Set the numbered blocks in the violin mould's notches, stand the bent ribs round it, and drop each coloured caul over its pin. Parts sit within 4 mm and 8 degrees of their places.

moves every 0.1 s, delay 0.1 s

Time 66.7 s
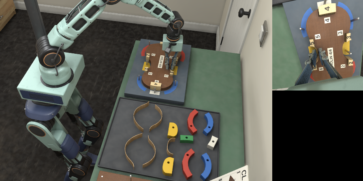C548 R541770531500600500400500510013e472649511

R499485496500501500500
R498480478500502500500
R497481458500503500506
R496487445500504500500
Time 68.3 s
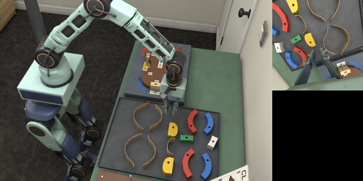C548 R534761449500600500405500532019e467640474

R495509445499504500500
R496515458499503500500
R498520471499503500500
R499516487
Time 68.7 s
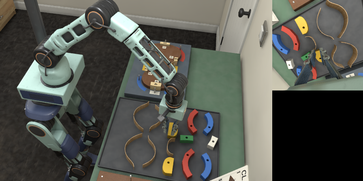C548 R532765425499600501407499538019e469646463

R500509496
hold
R500501501
hold
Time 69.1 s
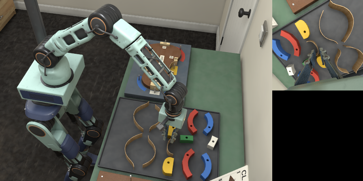C548 R532770422499600500408499539019e471649461

hold
R500504500
R500510500
R501514500
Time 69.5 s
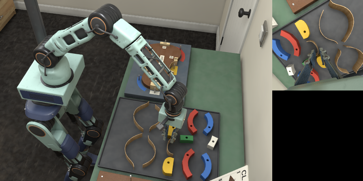C548 R532771422499600500408500539019e471649461

R501514500500499500500
R500511500
R500507500
hold
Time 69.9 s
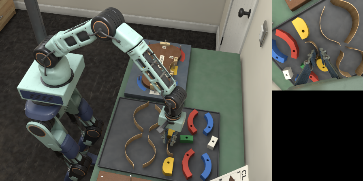C548 R532776422499600500408499538019e473652460

hold
R500500500500500500481
hold
R500501500
